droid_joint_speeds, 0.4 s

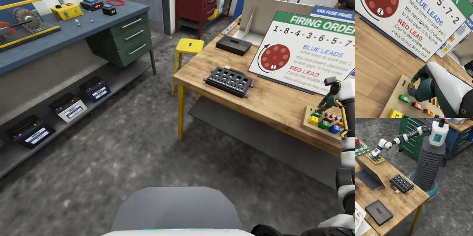R joints 31 54 71 35 -71 21, 498 -663 48, 0 0 -100, 81 -59 0, 6, tips 15 32 124, 15 61 125, 6 45 63, -10 41 57, -22 41 52. Torso joints 301. Base. Camera 101 -7 531, 59 0 -81, -1 -100 0

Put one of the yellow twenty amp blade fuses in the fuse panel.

[0.09, 0.02, 0.14, -0.01, -0.20, 0.05, 1.00, 0.000, 0.000, 0.000, 0.000, 0.000, 0.000, 0.000, 0.000, 0.000, 0.000, 0.000, 0.000, -0.001, 0.004, -0.003, 0.000, 0.000, 0.000, 0.000]
